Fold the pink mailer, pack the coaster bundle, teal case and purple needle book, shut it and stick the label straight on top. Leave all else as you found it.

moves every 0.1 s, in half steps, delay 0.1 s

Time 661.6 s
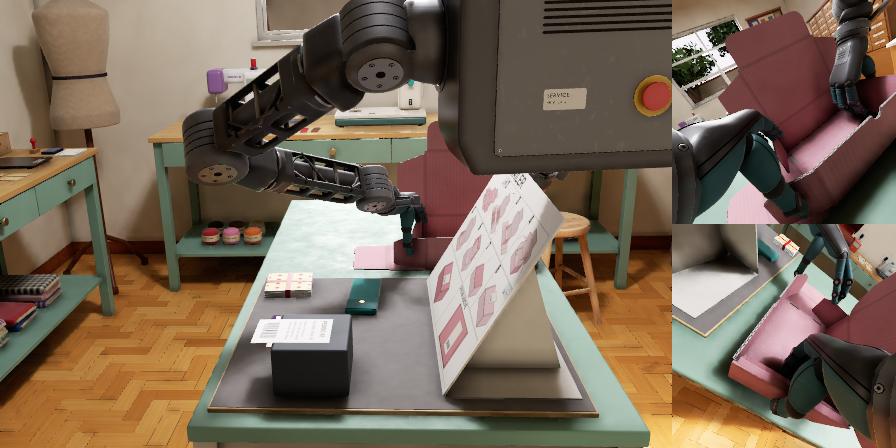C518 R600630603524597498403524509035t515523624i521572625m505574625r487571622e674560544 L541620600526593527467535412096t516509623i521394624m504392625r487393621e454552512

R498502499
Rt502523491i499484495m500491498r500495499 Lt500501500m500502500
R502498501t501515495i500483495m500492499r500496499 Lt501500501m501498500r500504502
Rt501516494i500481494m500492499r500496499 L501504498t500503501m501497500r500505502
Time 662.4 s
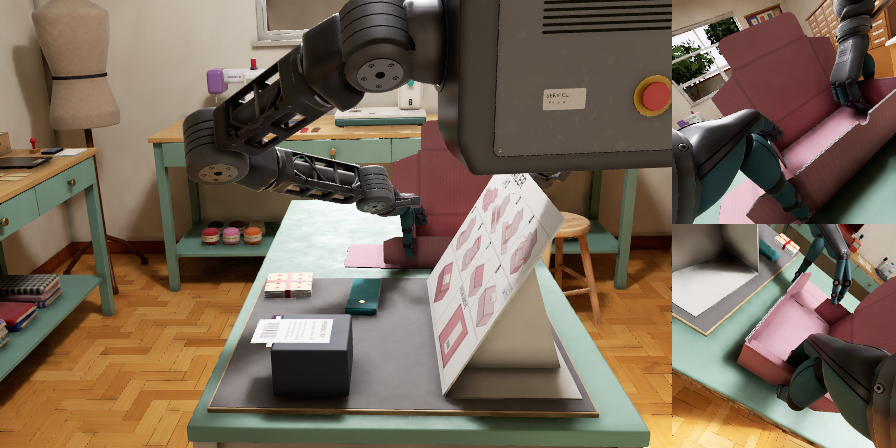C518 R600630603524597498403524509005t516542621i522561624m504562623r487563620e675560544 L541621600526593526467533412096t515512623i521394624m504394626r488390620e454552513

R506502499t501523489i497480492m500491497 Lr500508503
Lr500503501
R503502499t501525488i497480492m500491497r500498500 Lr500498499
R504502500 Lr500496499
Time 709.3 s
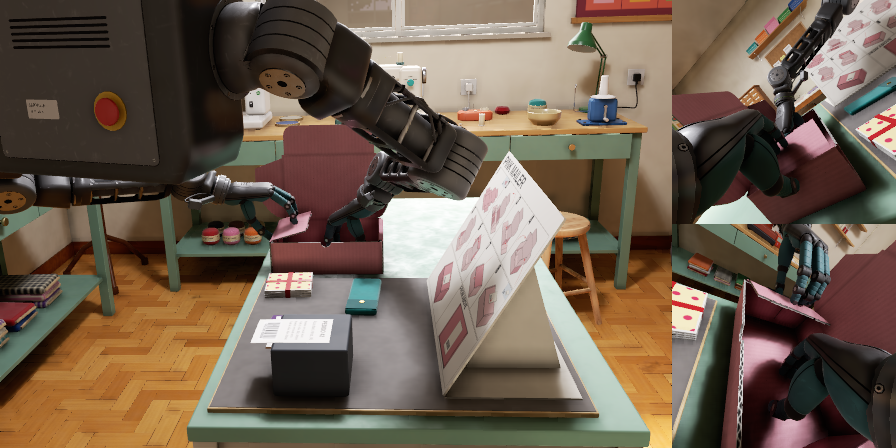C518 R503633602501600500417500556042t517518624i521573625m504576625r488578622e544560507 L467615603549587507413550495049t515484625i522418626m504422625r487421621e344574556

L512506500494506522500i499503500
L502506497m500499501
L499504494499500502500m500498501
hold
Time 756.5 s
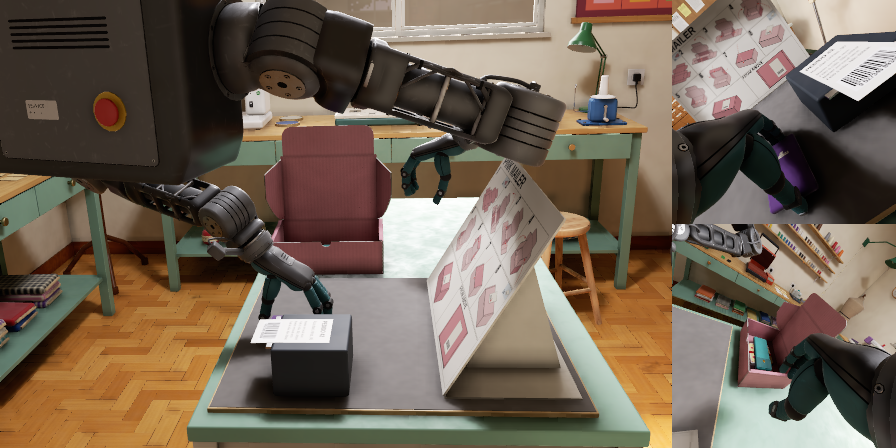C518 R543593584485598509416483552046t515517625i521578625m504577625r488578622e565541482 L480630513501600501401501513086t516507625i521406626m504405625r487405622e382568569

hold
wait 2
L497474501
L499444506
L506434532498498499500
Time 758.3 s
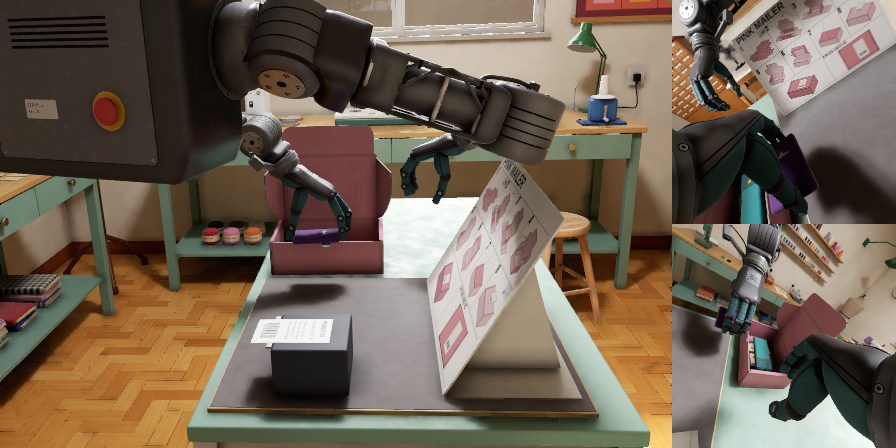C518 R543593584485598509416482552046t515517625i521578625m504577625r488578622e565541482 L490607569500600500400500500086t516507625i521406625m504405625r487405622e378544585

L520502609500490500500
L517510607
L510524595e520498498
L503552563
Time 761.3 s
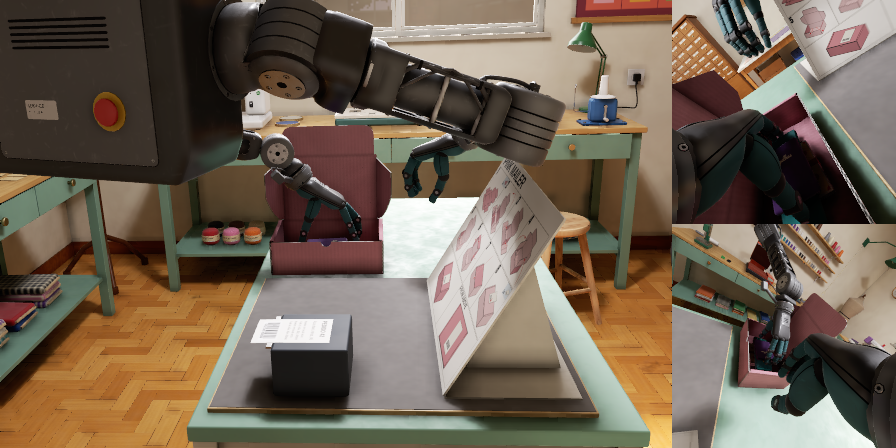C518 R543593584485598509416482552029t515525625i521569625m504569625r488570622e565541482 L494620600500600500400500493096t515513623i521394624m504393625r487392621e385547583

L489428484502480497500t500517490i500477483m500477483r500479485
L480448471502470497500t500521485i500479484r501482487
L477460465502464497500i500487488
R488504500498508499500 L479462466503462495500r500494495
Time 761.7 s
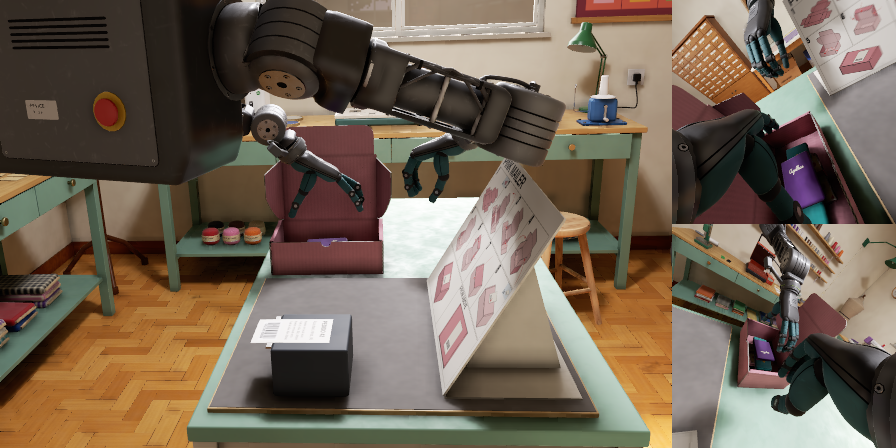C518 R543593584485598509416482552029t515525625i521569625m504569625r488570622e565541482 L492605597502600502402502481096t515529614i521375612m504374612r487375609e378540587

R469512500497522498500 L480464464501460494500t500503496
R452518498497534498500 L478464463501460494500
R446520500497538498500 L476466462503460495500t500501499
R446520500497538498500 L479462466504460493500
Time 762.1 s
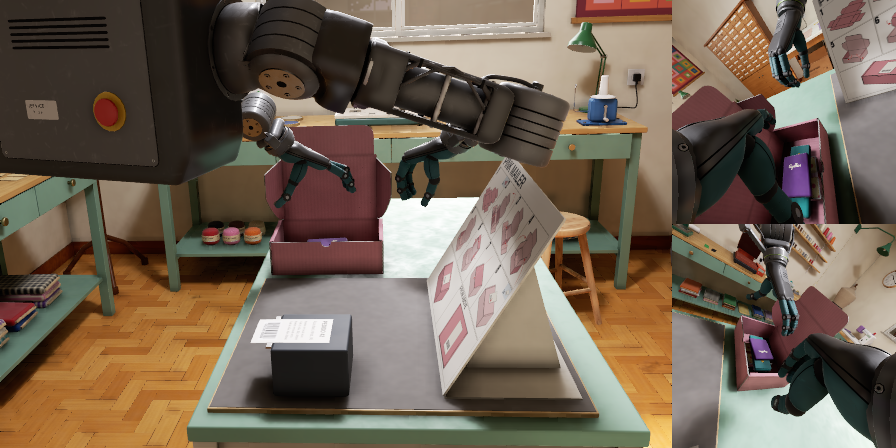C518 R538596584488599509424485563029t515525625i521569625m504569625r488570622e566541478 L487597589505600504411506454096t515536606i521370607m504370608r487369604e373542586

R448518501497536498500 L479464466503462495500
R447520498497536498500 L479462466503462495500e511506497
R446520500497538498500 L479462466503462495500e517504499
R445518501497538498500 L481448474504464493500e521496501
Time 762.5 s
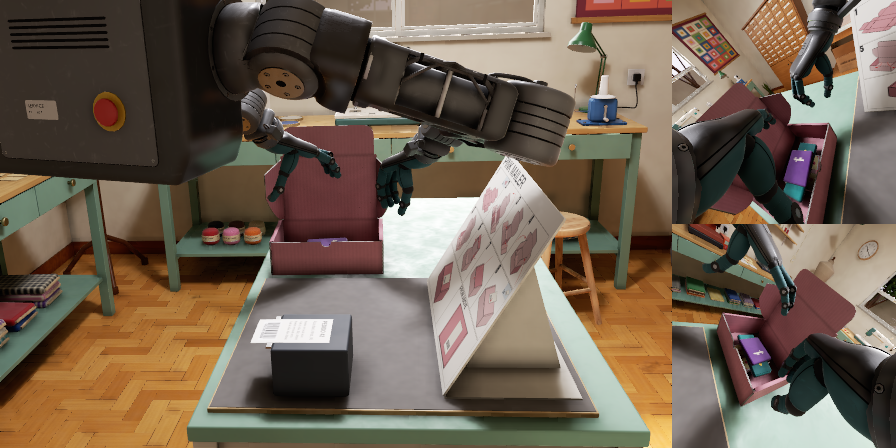C518 R527600583492599509443488581029t515525625i521569625m504569625r488570622e566540475 L483589582508599509428512432096t515536606i521370607m504370608r487369604e372545585

R447518503497538498500 L483428490507468493500
R447520503497538498500 L488408504510472495500
R448520501497538498500 L491398515511476493500
R454524502498534499500 L491408530511480493500
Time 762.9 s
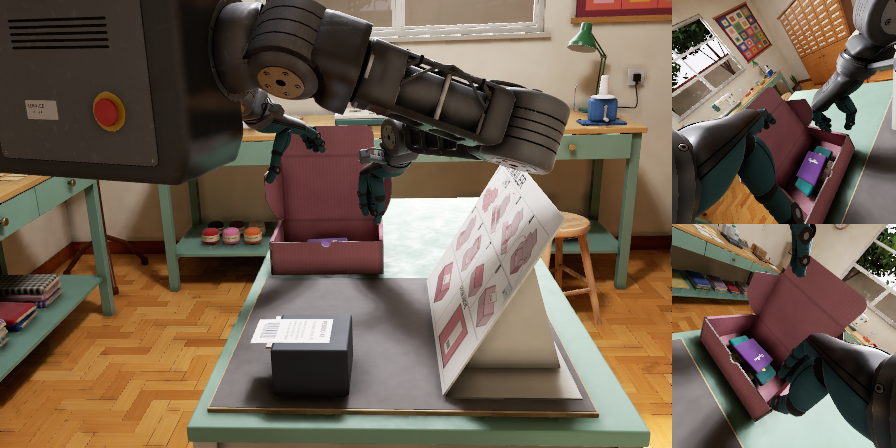C518 R516604583496600508467492594029t515525625i521569625m504569625r488570622e565544476 L480575580510598516447519417096t515536606i521370607m504370608r487369604e376543586

R466534502498526499500 L492436551510484495500e500464512
R478550501498516499500 L493472576509488496500
R492562502e484526507 L497504597507492497500
R499562502500502500500t500506500i500495500m500495500r500495500e488520504 L498526599506496499500
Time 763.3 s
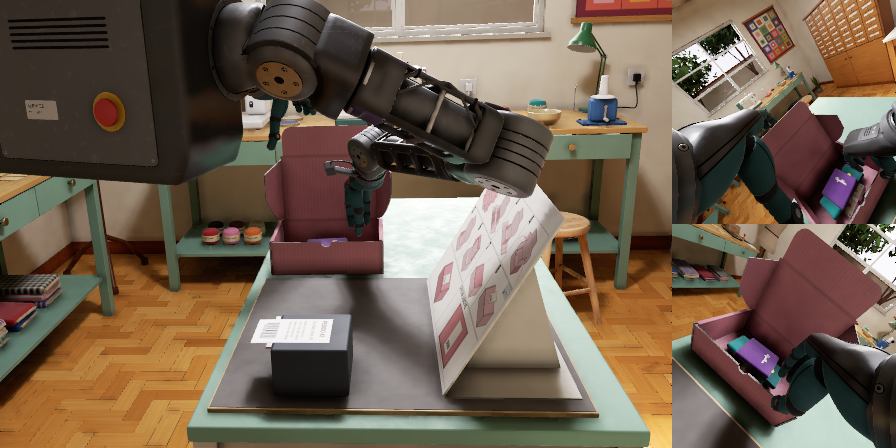C518 R508611583499600507485493599029t515525625i521569625m504569625r488570622e560552479 L478561590512596525458527413096t515536606i521370607m504370608r487369604e377537588

R502546501e492514502 L497536592506496499500
R500528500t500506500i500495500m500495500r500495500 L497548566504498498500
Rt500505500i500495500m500494500r500495500 L498564529
R500504500t500505500i500495500m500495500r500495500 L500558504
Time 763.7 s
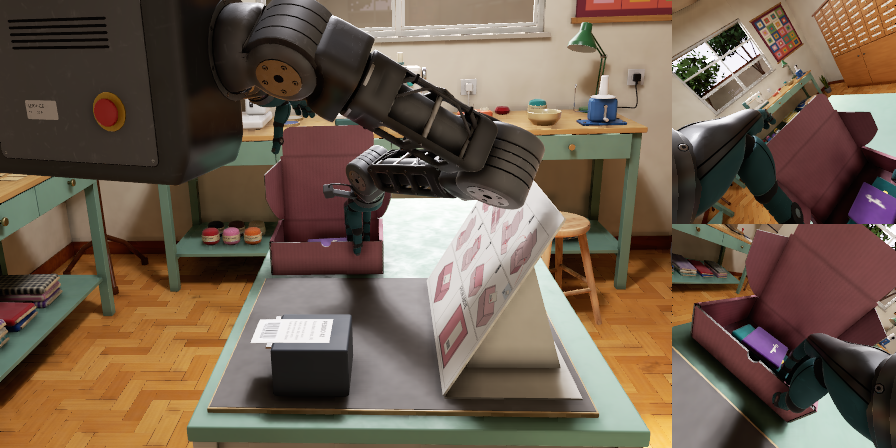C518 R508621584499600507486493599019t515530625i521564625m504565625r488565622e558555480 L477568609512595528461530413096t515536606i521370607m504370608r487369604e371538588

R501502498t500505500i500495500m500494500r500495500 L501532498
R500502500t500505500i500495500m500494500r500495500
R500502500t500505500i500495500m500494500r500495500
R500504500i500494500m500494500r500495500 L499500497
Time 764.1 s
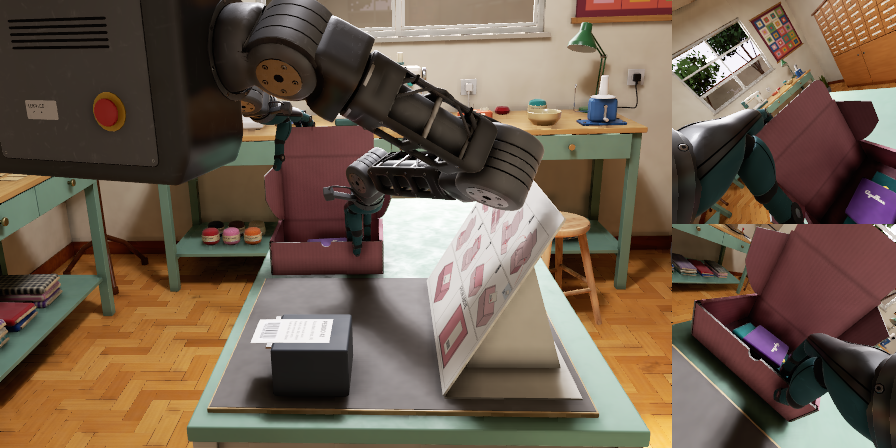C518 R508622583499600507486493599008t515536625i521559626m504558626r488559622e558556480 L477575610513595528461531413096t515536606i521370607m504370608r487369604e370542586

Rt500500499i500494500m500494500r500495500
R499502502t500503499i500497500m500499500r500493500
R500502500t501514495i499495497m500498498 Li500501500
Rt503525491i499490495m501496497
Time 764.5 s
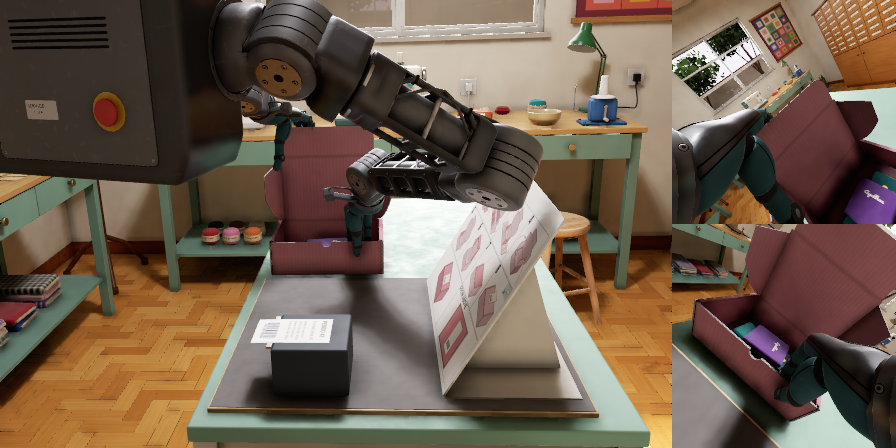C518 R508622584499600507486493599001t515536625i521554626m504552626r488553622e558556480 L477575609513595528461531413096t515536606i521370607m504370608r487369604e370542586

R500502500t504531487i499486493m501494496
Rt503527487i499484492m501493496r501495498
Rt503526488
hold
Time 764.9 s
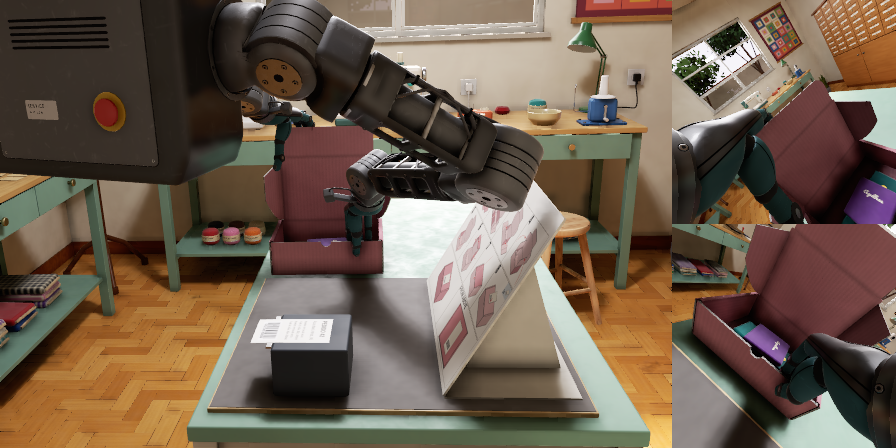C518 R508623583499600507486493599000t516541624i521554625m505552625r488549622e558556480 L477575609513595528461531413096t515536606i521371607m504370608r487369604e370542586

R499504502
R499508502i499484493
R500512500
hold
R498514499
hold
R497514498
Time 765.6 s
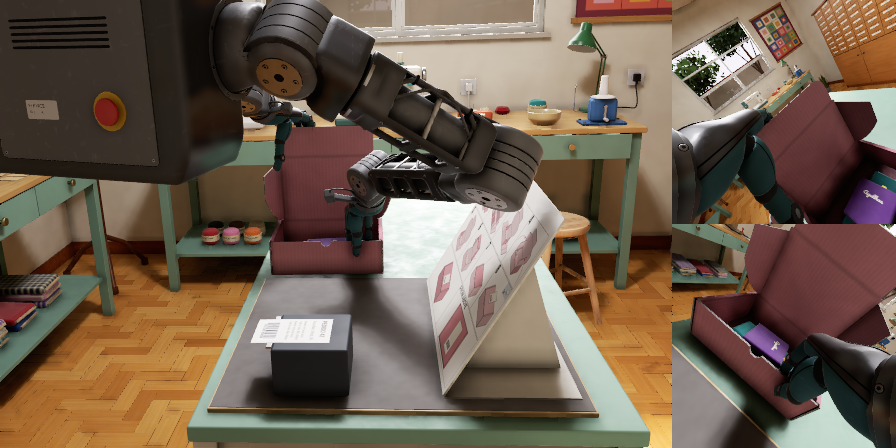C518 R509623584499600507486493599000t517541624i524554625m505551624r488549622e558556480 L477575609513595528461531413096t515536606i521371607m504370608r487369604e370542586

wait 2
L498502473
R497516498 L496504446e508504498
L495508431
L494510433
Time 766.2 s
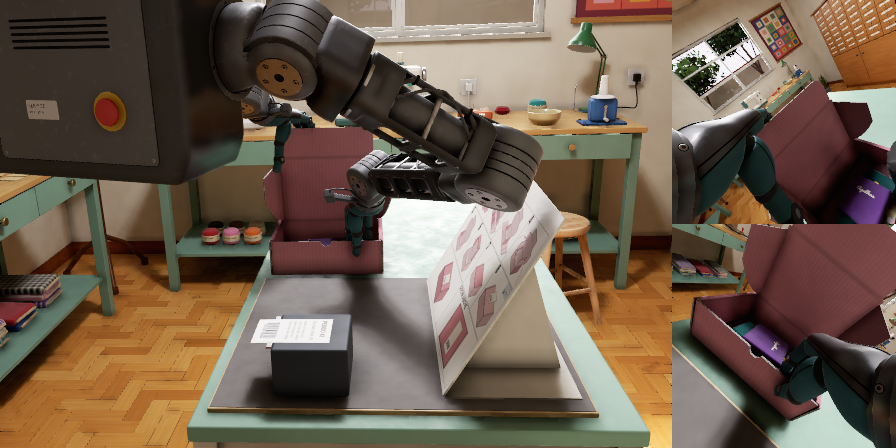C518 R509623584499600507486493599000t517541624i524554625m505551624r488549622e558556480 L477576604513595528461531413096t515536606i521370607m504370608r487369604e371542586

R498514496 L494514433
Rt501527487m500494497r501496497 L496518434
L496530439e517518492
L496542446i501502503
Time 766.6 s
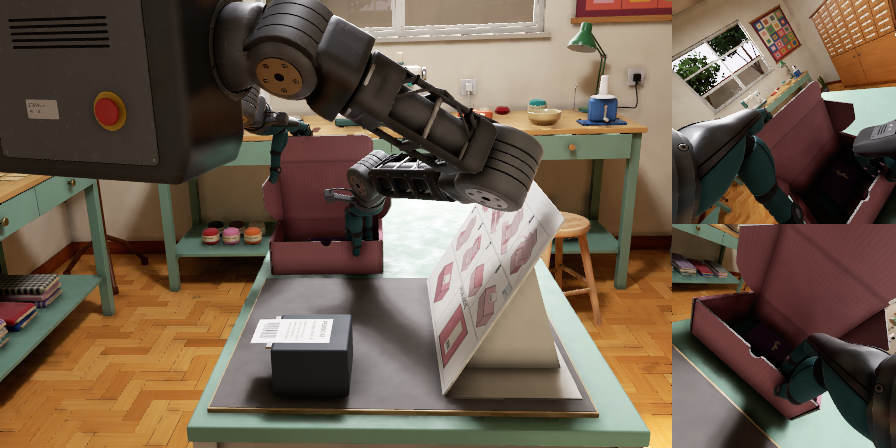C518 R509623584499600507486493599000t517540624i524553625m505551624r488548621e558556480 L477578591513595528462531413096t515536606i521368605m504370608r487369604e373546584

L494554456i501504504
L495562466i502505505
L497562489i501507506
R496516495 L498560515i501508506m500503502e491510495
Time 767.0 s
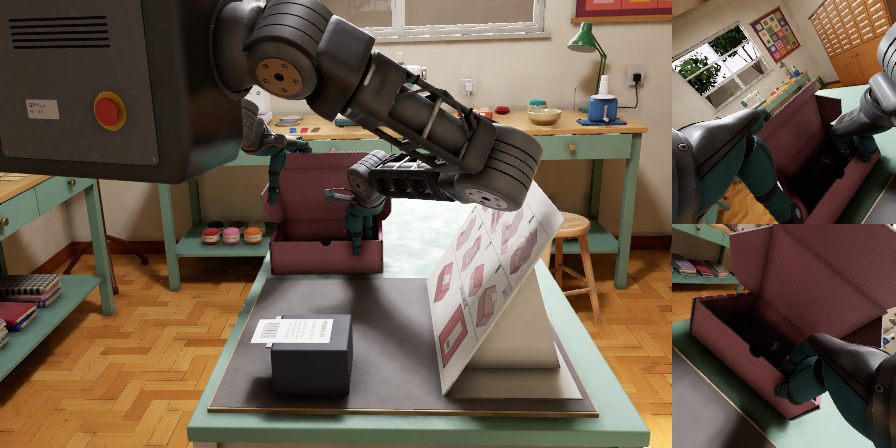C518 R509623584499600507486493599000t517541624i524554625m505551624r488549621e558556480 L476587582514595529462532413096t515536606i521365604m504367606r487369604e375551582

L498548541i501508506m500504503e487500502
Rt500526488i496483492r500496498 L499536556i501507505e485494505
L499530556495500504500i500505503m500507505
L497526547i499498498m500509506r501503502
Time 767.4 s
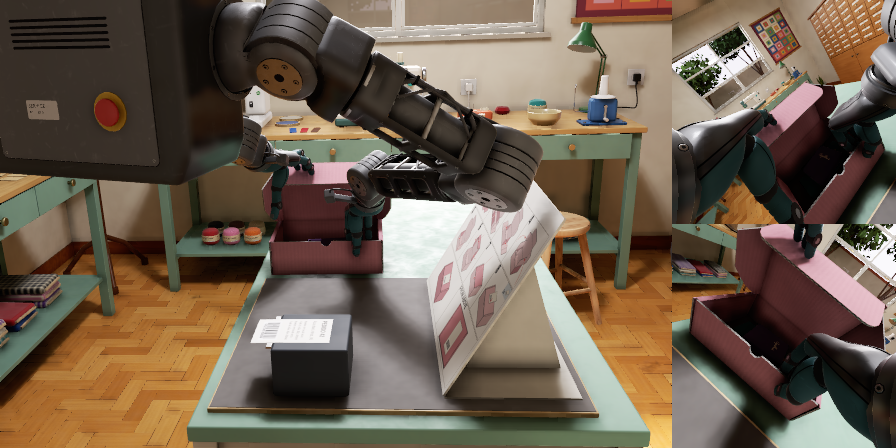C518 R509623584499600507486493599000t517541624i525553625m505551624r488549621e558557480 L477594588514594531462534414096t515536606i522373610m504364604r487367602e374552582

Rt498528487i491483491m500496498 L496520530i499496497m500510506r501504503
Li499496497m499508505r500503503
Li500498498
Lr500503502
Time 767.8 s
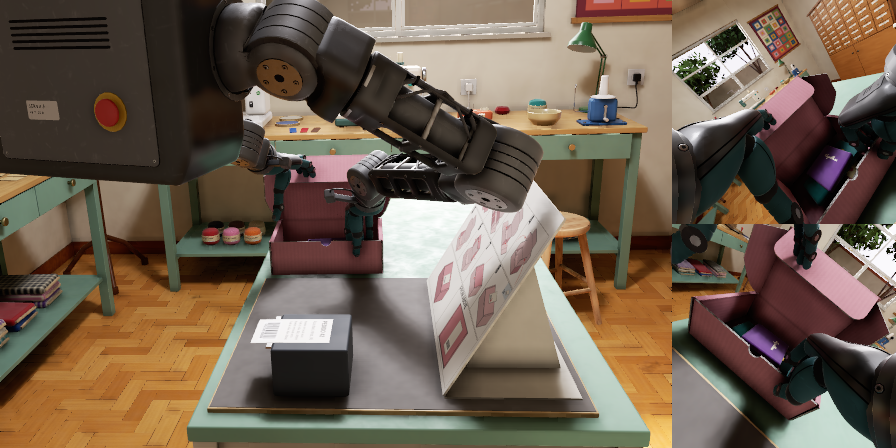C518 R509623584499600507486493599000t517540624i525553625m504551624r488548621e558557480 L477597594513595530461533414096t515536606i521371608m504372610r488368604e372551582

Rt500531484i495480490m500493496r501495497 L496502500t500496504i500506505m500506505r500508507
Rt501534482i495478489m500492496r501494497 L489488477t500488510i500512510m500511509r500513511
L482470453r499512510
Rt502534482 L474460451t500490507i500512508m500511508r499514509e492492505
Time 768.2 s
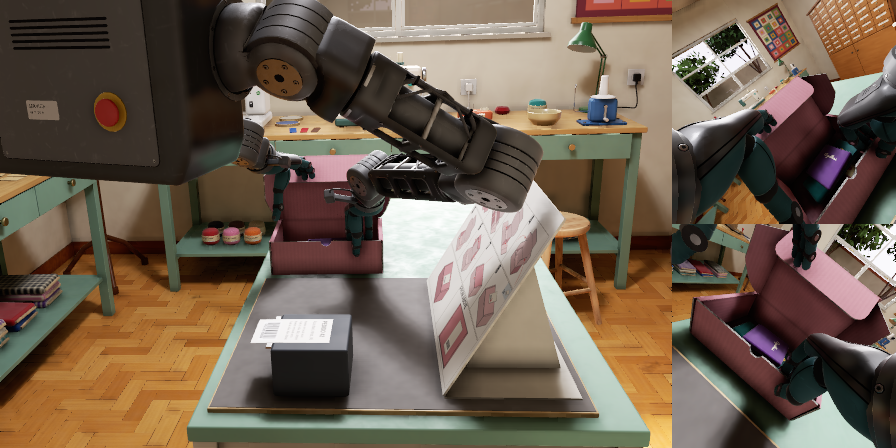C518 R509623584499600507486493599000t516541624i522554625m504551624r487549621e558557480 L476596592513595529461532414096t515533610i521376612m504378615r488374610e372552582

Rm502491495r502493497 L464460464t500494504i500512508m500511507r500514508e482486506
L450462486t500495502i500511507m500511505r500514507e461484506
Rt501527487i498484492m501493496r502495498 L438462502t500496502i500512506m500512503r500512504e442478507
R498514496t500509497i499494498m499497499r500498499 L432462512t500495503i500514503m500511501r500512501e430472506
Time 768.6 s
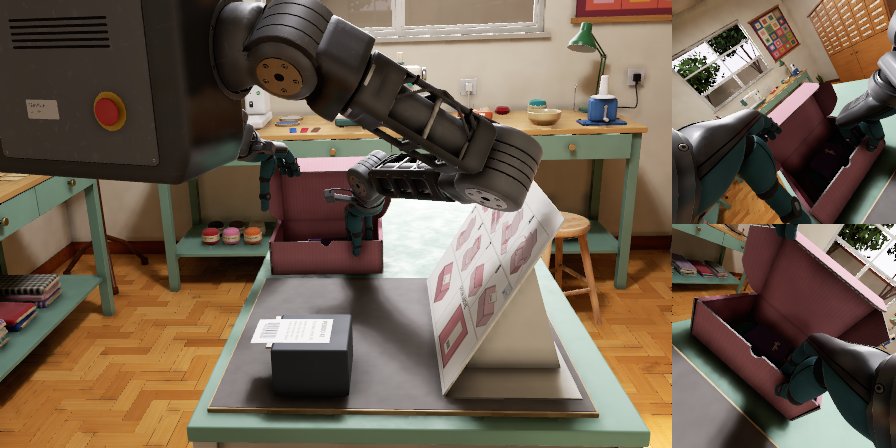C518 R508623584499600507485493599000t516541624i521554625m505551624r488549621e558556480 L469588584513595529461531413096t515521618i521390622m504392624r488391620e368549583

Rt500499500i501501500m498501500r499501500 L433462517t500493504i500512501m500513500r500512500e428470503
R499512497t500497500i504504500m499503500r499504500 L442464521499504502500t500492504i500512500m500512500r500512500e430468499
R498510496t500495500i501505500m499505500r500505500 L455468527499508502500t500488504i500511500m500512501r500512500e436466498
R499502497t500482500i501518500m499517501r499524501 L475474536496514502500t500489502i500506500m500505500r500505500
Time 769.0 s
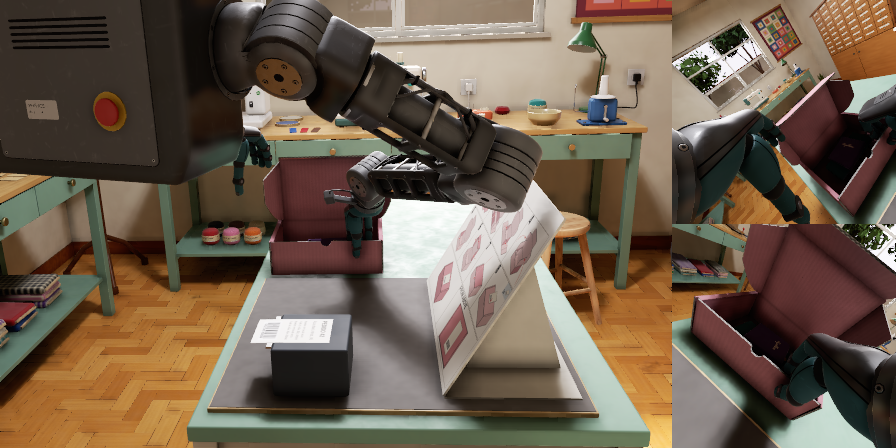C518 R508624584499600507485493599001t516539624i521556625m504553625r487550621e558557480 L456580587513595528460531414093t515514622i521406625m504407625r488406621e353543583

R501492498t499472500i501529499m500527500r499531500 L493478545495518504500t500491501i500505500m500505500r500505500
R502462501t499475500i500525500m501522500r500526500 L506478551494522506500t500487500i500503500
R503430502i499513500m501516500r501514499 L511480554496526507500t500488500
R512412503500496500500r501506500 L513480555494526506500t500495501i500503500m500502500
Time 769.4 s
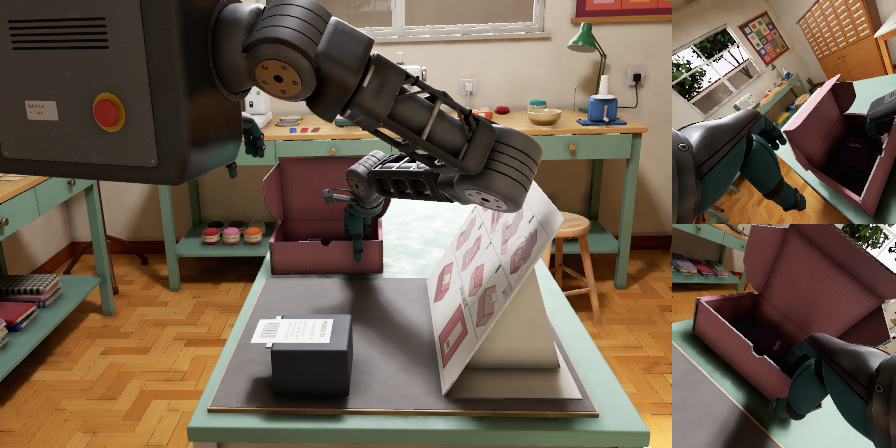C518 R508621583499600507486493599049t515515624i522582625m503577625r486579622e558556480 L453575595513596524449527418072t515501624i521414625m504415625r488414621e344536582

R525408501498490499500r501503500 L513482555494526506500t500486500i500510499m500505499
R547414503497478498500 L516480554495526504500t500496500i500502500m500501500e492466505
R567422506495470497500m500501500 L516482554495526504500t500485499i500506500m500503500
R578426510494466499500 L513480555494526506500t500503500i500494501m500497501
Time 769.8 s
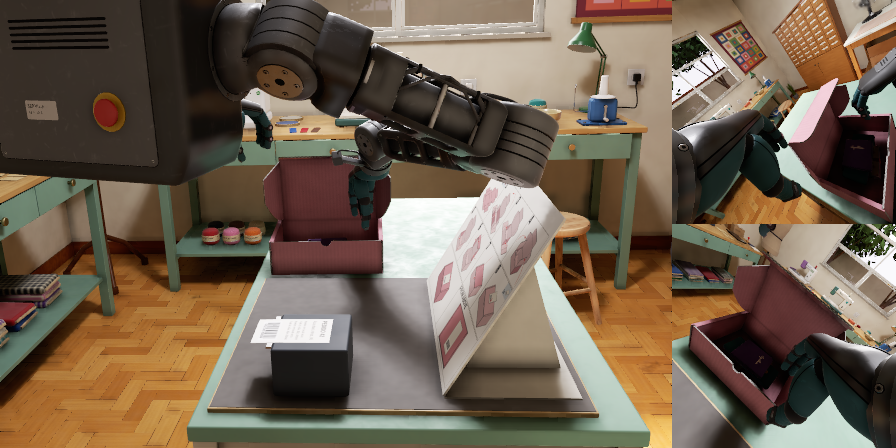C518 R513603584499600506478494597060t515509624i521584625m504584625r487585622e564546479 L456571606513598517433521429053t515488625i521421625m504418625r488414622e341530583

R578428510494464499500 L514484553494526506500t500504500i500496500
R573428514496464500500 L518484551495524504500
R564432523498464499500 L523494542497520505500
R537440546502466501500 L538510526498514503500
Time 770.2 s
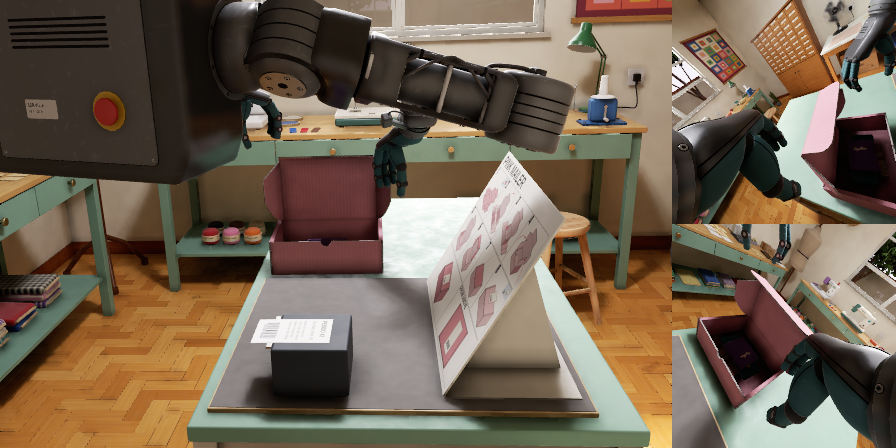C518 R529588586499600502455498589060t515509624i521584625m504584625r488585622e567536479 L459568617512599511420516441058t515490625i521416625m504416626r488414622e343525585

R512448568505468503500 L548526510
R493454585509470505500 L537522501500502500500
R486456592510472506500 L514510499
R482458594510472506500
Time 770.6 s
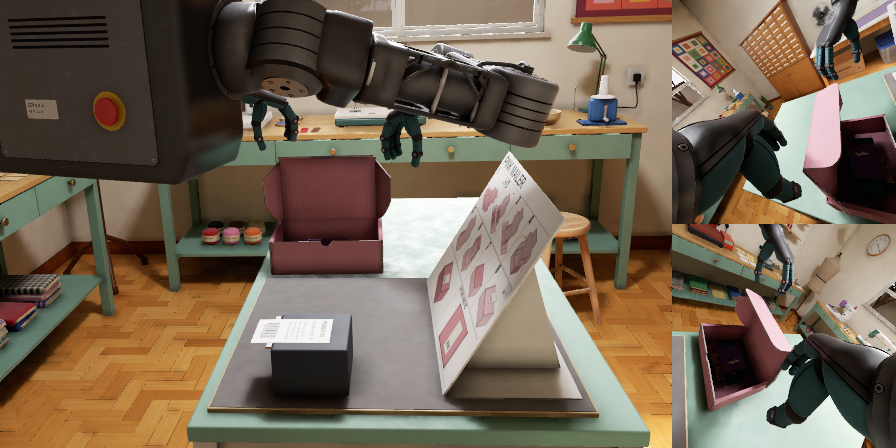C518 R533576599496600505435494576060t515509624i521584625m504584625r488585622e564537492 L467570621511599509417514447060t515490625i521416625m504416626r488414622e351526587

R476464589510474506500
R460490565507480504500
R444518538504490500500
R457524516503496499500e489506514
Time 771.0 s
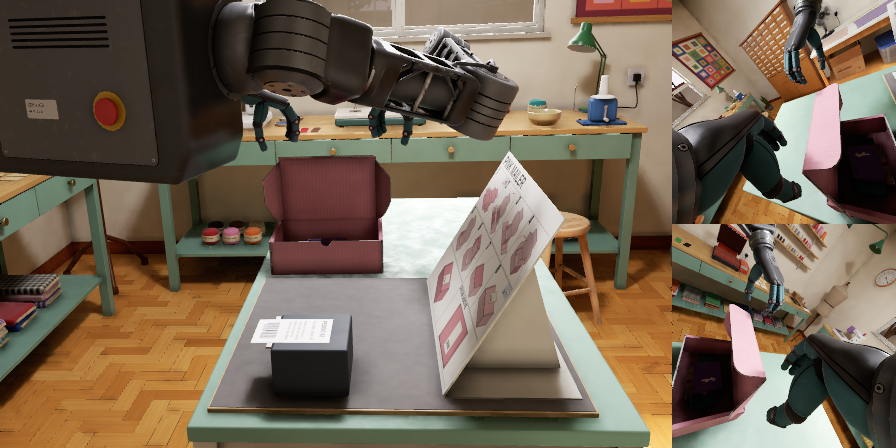C518 R527569617490599510423486562060t515509624i521584625m504584625r488585622e554537511 L467571621511599510417514447060t515490625i521416625m504416626r488414622e352527587

Le497494501
hold
hold
R499528494503500502500 L498530496501500498500
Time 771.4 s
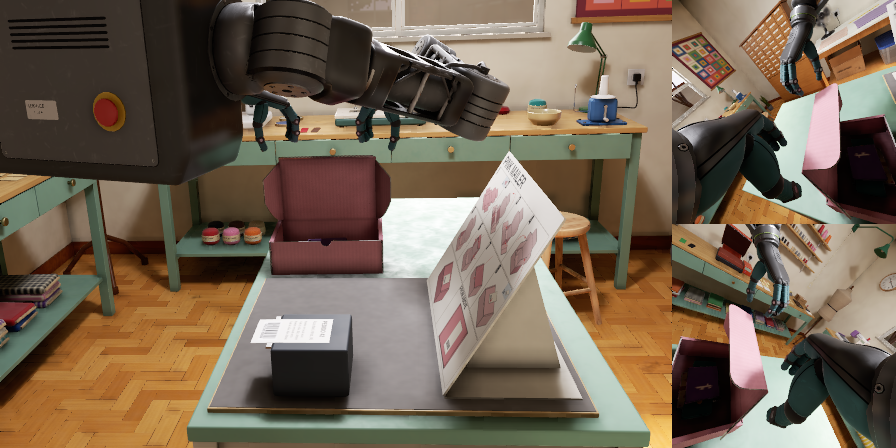C518 R522572619490599511422486561060t515509624i521584625m504584625r488585622e553537513 L467571621511599510417514447060t515490625i521416625m504416626r488414622e351526587

R498556492505498503500 L496558491505500496500
R500572488505498503500 L498574485507498497500
R497566489507498504500 L501566484507498497500
R487548487507504504500 L513550482505494496500
